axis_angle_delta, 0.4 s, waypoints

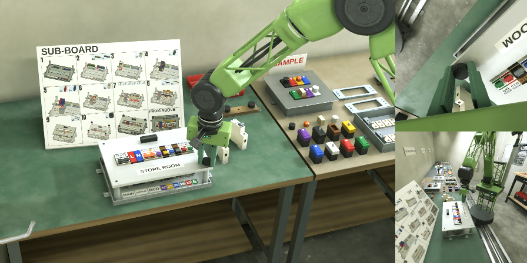R 787 108 77, 0 0 -100, 94 34 0, 23. Base. Camera 176 1213 1165, 40 -68 -61, -84 -54 5

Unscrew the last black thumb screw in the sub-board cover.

position: 0.0 0.0 0.1; rotation: 0.00 0.00 1.00 37.0; gripper: 1.0
base: 0.0 0.0 0.0
